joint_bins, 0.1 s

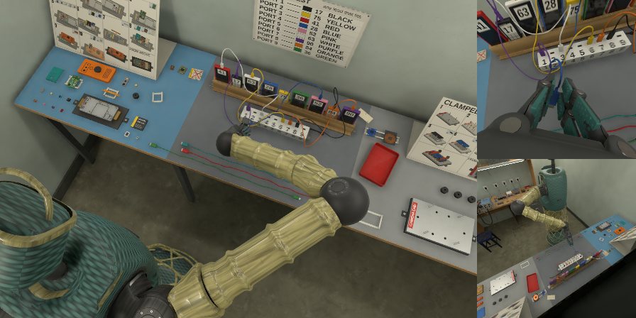R joints 107 32 49 118 41 53 132, 749 -65 945, 61 10 -79, -25 -92 -31, 15. Torso joints 746. Base. Camera 183 -372 2242, 33 19 -93, 51 -86 0

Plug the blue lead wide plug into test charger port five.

127 138 124 131 103 130 127 0 128 128 128 128
